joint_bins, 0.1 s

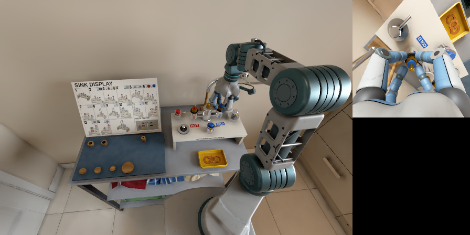R joints 51 -54 7 103 -1 70 -92, 512 -109 195, 0 0 -100, -9 100 0, 33, tips 0 -26 157, 26 0 158, 0 26 158, -26 0 157. Torso joints 574. Base. Head -5 50. Camera 17 156 722, 64 -6 -77, -9 -100 0

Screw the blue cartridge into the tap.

131 125 130 126 128 129 89 52 128 128 128 128 128 128 128 128 128 128 128 128 128 128 128 128 128 128
